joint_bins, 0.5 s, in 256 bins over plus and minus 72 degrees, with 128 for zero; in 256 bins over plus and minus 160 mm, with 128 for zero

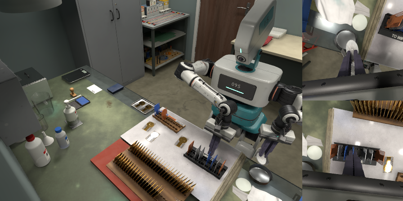R joints 111 -2 -103 81 101 -80 81, 472 68 117, 21 -3 -98, 0 -100 3, 1. L joints 95 73 -78 134 103 -96 87, 321 261 124, 3 -8 -100, 43 -90 9, 10. Torso joints 250. Base. Camera 1140 314 942, -57 -55 -60, -68 73 -3

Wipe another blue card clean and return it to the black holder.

124 128 125 130 125 131 130 0 126 127 125 131 123 124 133 0 128 128 128 128
